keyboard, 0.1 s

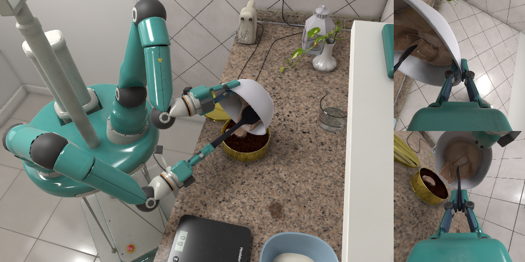R -40 834 592, 76 -7 64, 29 -85 -44, 7. L 51 706 725, 90 -2 43, -15 -94 29, 6. Camera 989, -7 78 62, 100 9 0

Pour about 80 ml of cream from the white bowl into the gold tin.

R> a10 r7 s5 k5 l3 x6 L> x6
